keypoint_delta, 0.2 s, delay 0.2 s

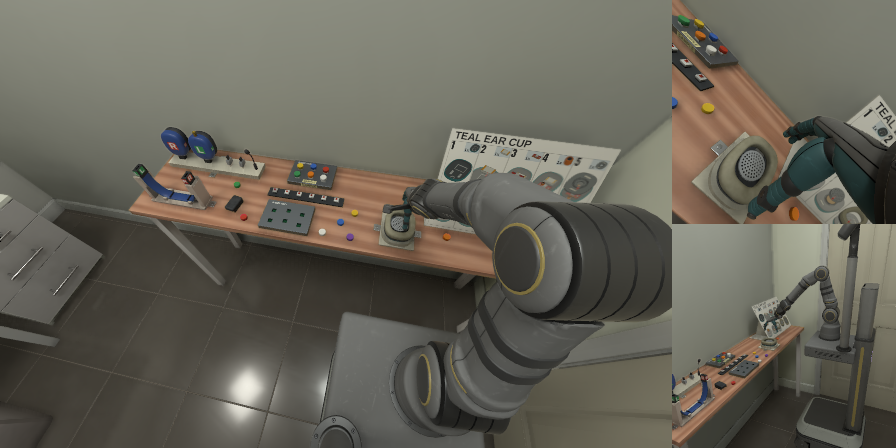R 194 583 429, 0 100 0, 19 0 98, 81, tips 13 -10 103, 20 89 104, 5 90 105. Base. Camera 1476, 0 83 55, 100 0 0

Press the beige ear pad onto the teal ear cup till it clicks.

R498489496501500499501500499t500500500i500500500m500500500 B500500500
